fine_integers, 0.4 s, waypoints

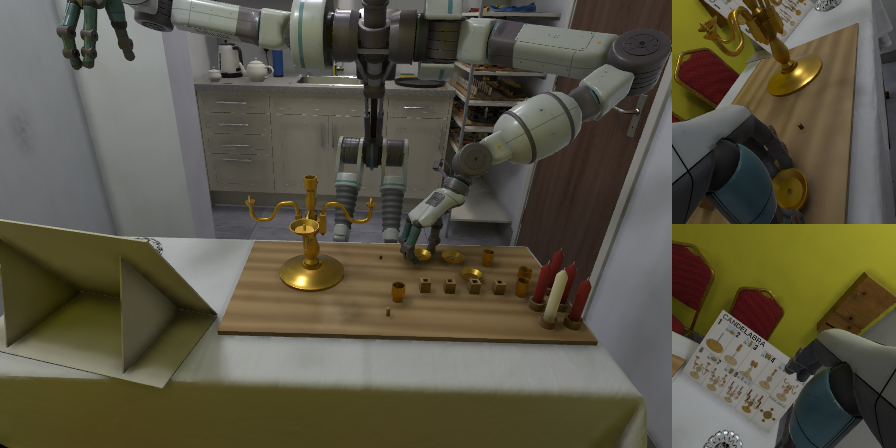R 604 -510 486, 0 0 -100, 100 0 0, 119, tips 21 -14 152, 30 130 154, 6 130 155. L 508 177 34, 0 0 -100, -71 71 0, 51, tips 21 -20 153, 33 -93 155, 9 -90 155. Base. Camera 1419 96 565, -88 -14 -46, -16 99 1
60418,-50956,48607,-22202,-22215,24,11900,2128,-1357,15191,2995,12962,15359,574,13031,15450,50757,17653,3432,12016,-29001,30,5073,2126,-2039,15330,3333,-9288,15453,880,-9017,15479,0,0,0

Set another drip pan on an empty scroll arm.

60431,-50938,48608,-22202,-22214,24,11900,2125,-1353,15192,2996,12954,15362,572,13023,15453,50893,17578,3677,11888,-28636,-1419,1982,2415,-5185,14694,3234,-7772,15212,883,-7819,15120,11,9,3
